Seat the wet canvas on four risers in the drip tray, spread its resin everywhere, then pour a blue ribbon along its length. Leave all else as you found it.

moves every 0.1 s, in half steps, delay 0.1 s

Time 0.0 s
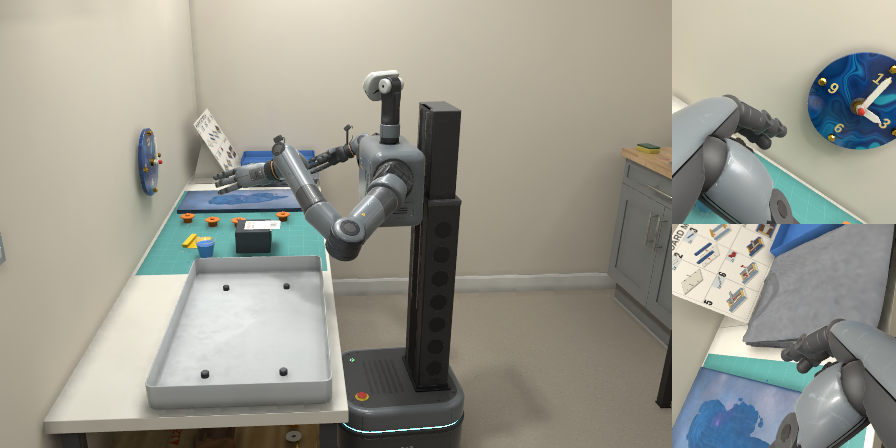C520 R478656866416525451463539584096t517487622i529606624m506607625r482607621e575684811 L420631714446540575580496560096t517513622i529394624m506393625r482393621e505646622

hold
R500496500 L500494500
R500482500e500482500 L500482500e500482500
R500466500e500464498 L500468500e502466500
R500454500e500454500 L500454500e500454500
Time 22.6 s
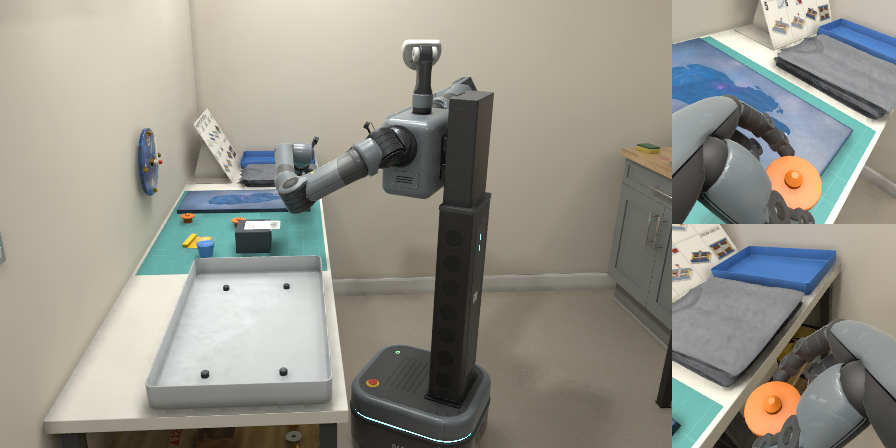C520 R513661887438573474472510595032t517511624i526575625m506544570r487541562e624582853 L471661812543573552584488447031t517487624i526423625m506456570r487459562e471636685

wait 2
R498498498
hold
R500500498
hold
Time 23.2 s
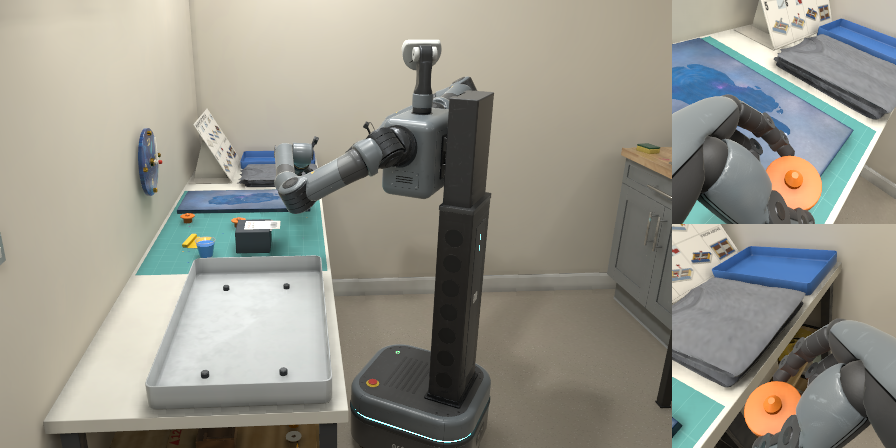C520 R512661886437573473472510595032t517511624i526575625m506544570r487541562e624582853 L471661812543573552584488447031t517487624i526423625m506456570r487459562e471636685

hold
hold
B500500504
B500500510
B501500517
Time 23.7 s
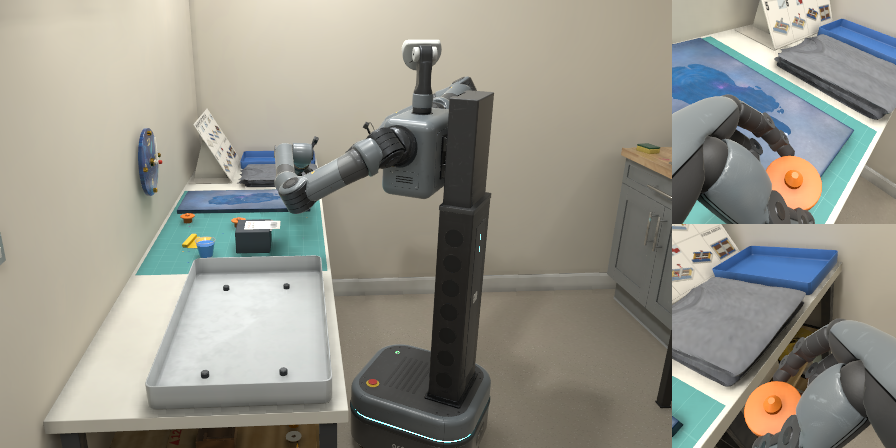C520 R512661886438573473472510595032t517511624i526575625m506544570r487541562e623582853 L471661812543573552584488447031t517487624i526423625m506456570r487459562e471636685

B501500524
R496498498 L498500498 B502500531
B502500538
B502500543
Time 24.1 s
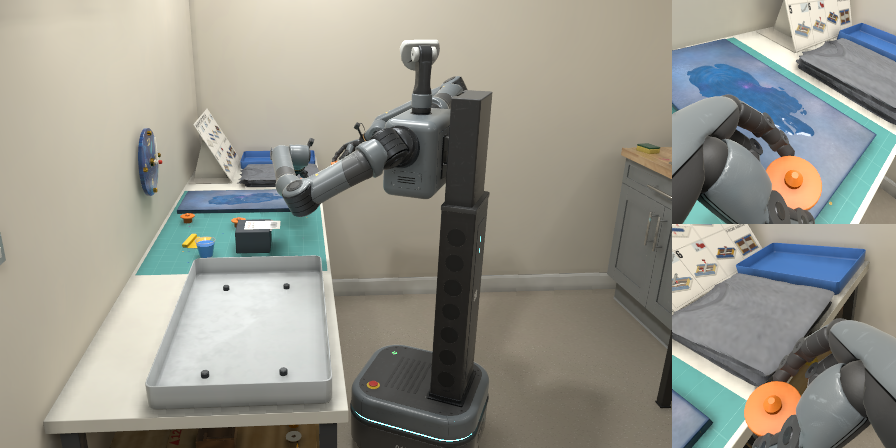C520 R500661880440573468464510593032t517511624i526575625m506544570r487541562e615582856 L465661803539573556588488454031t517487624i526423625m506456570r487459562e474636678

L500500498 B502500548
R500500498 B503500553
L500500498 B503500559
L498500498 B503500564
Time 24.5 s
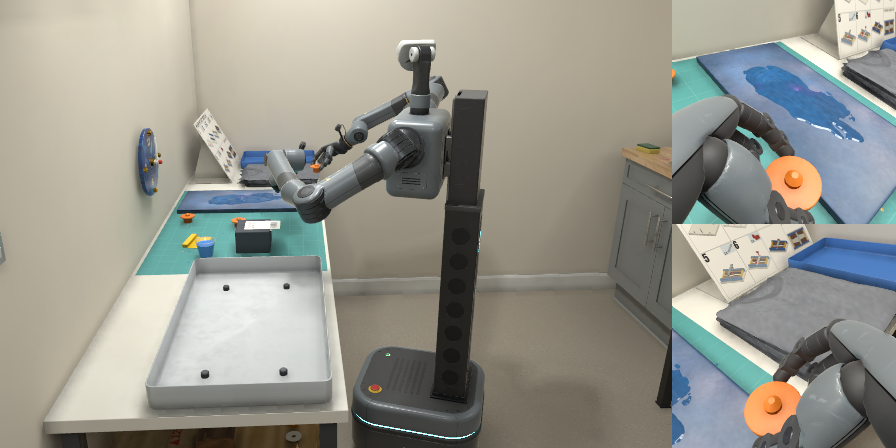C520 R478661867445573460451510586032t517511624i526575625m506544570r487541562e596582860 L455661785530573561594488468031t517487624i526423625m506456570r487459562e482636664

B503500568
R500498498 B504500572
Rt499504500 B504500576
L500500498 B504500579
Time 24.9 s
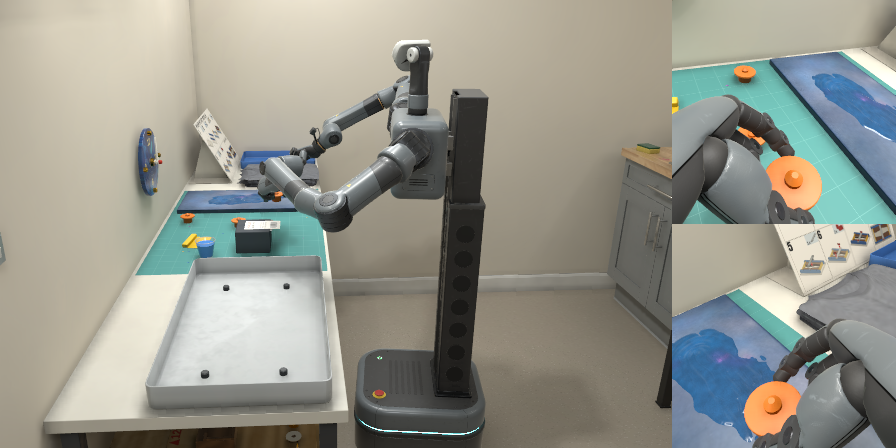C520 R451661844455573449434510574032t517511624i526575625m506544570r487541562e570582861 L446661759517573566599488488031t517487624i526423625m506456570r487459562e497636646

B504500582
B504500584
B504500585
B504500586
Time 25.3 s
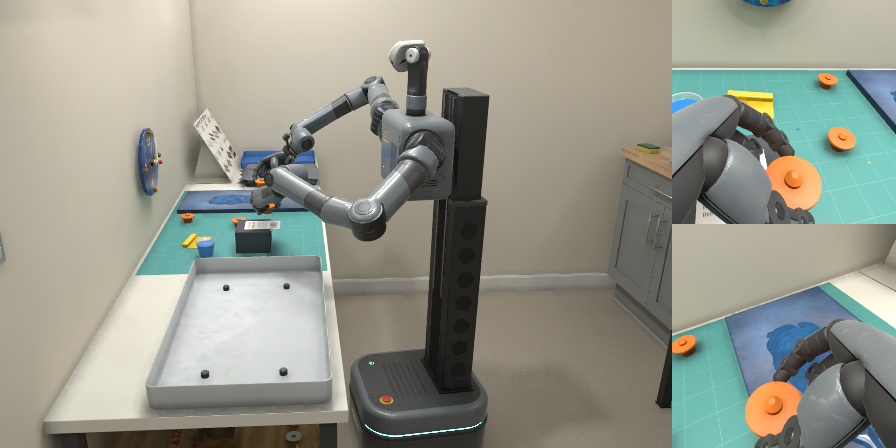C520 R427661810469573440418511556032t516512624i526575625m506544570r487541562e538582856 L443661726500573568599488512031t517487624i526423625m506456570r487459562e520636629

B505500587
Rt502504500 B505500586
B504500585
B504500584
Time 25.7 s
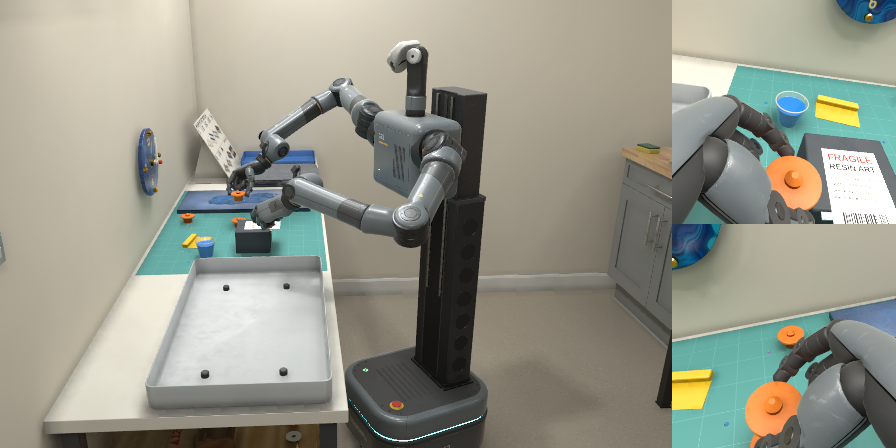C520 R411661769485573434406511533032t516511624i526575625m506544570r487541562e507582842 L448661692483573566592488537031t517487624i526423625m506456570r487459562e547636618

B504500582
B504500579
R500500500 B504500576
B504500573
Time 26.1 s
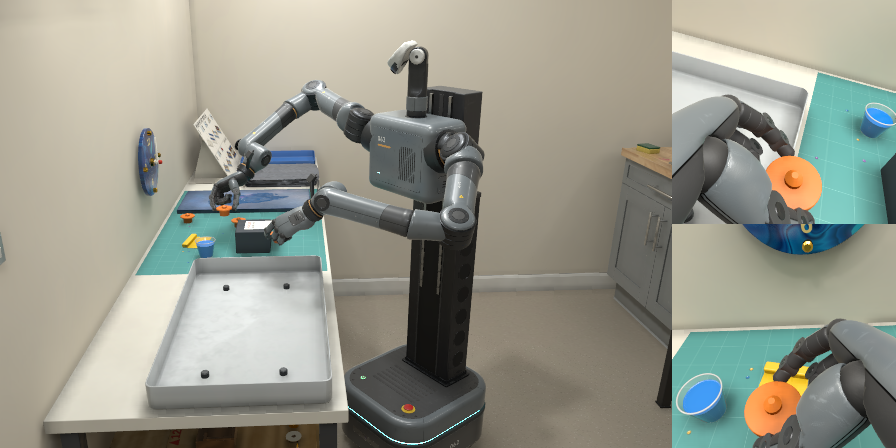C520 R407661728501573432401511509032t517511624i526575625m506544570r487541562e481582822 L460661662468573560581488558031t517487624i526423625m506456570r487459562e575636615

B504500569
B503500564
L500498502 B503500559
B503500554
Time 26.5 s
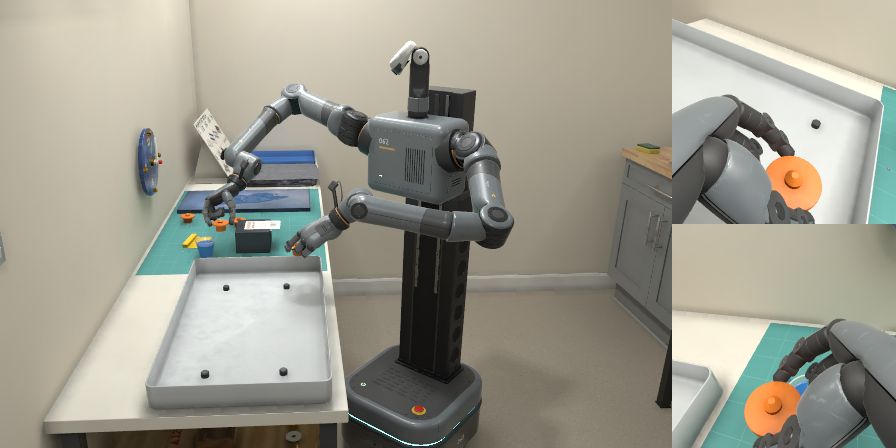C520 R410661694515574434401511489032t517511624i526575625m506544570r487541562e464582800 L476661640456573552567488573031t517487624i526423625m506456570r487459562e599636617

R500500502 B503500547
B502500541
B502500536
R500498504 L500500502 B502500529
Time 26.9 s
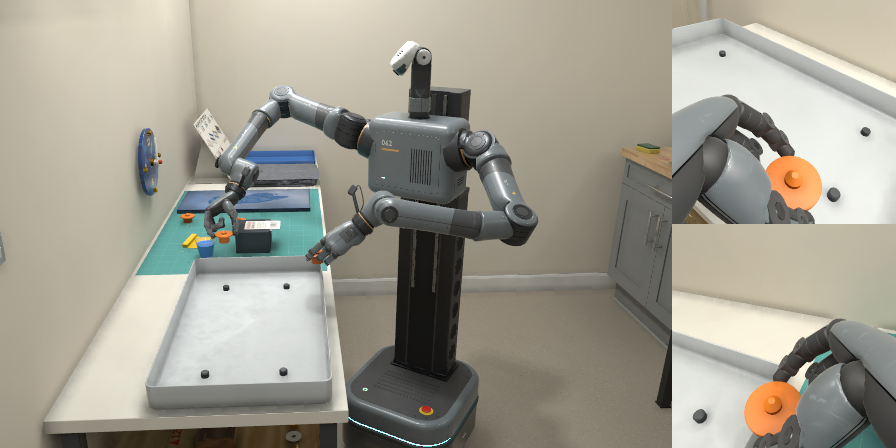C520 R417661671524574437404511476032t517511624i526575625m506544570r487541562e455582783 L490661627449573546557488582031t517487624i526423625m506456570r487459562e615636622

B501500523
L498500502 B501500516
R498500502 B501500509
R498500502
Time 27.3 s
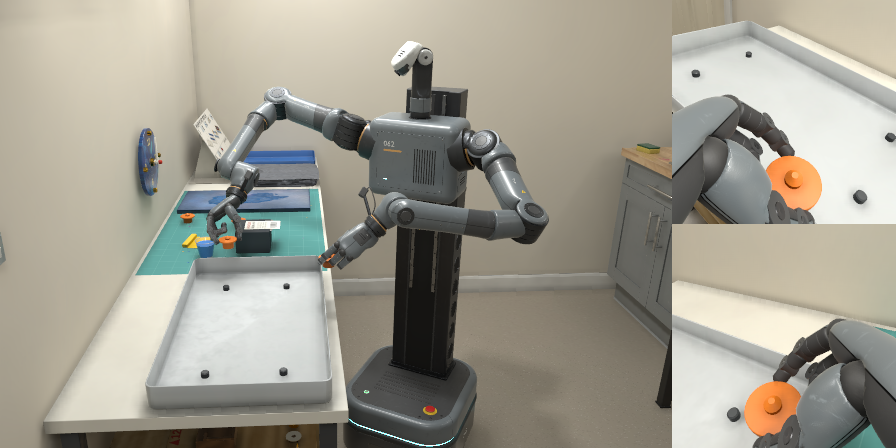C520 R421661661528573438405510469032t517511624i526575625m506544570r487541562e451582774 L496661622446573542551488585031t517487624i526423625m506456570r487459562e623636625

hold
hold
hold
L500500500
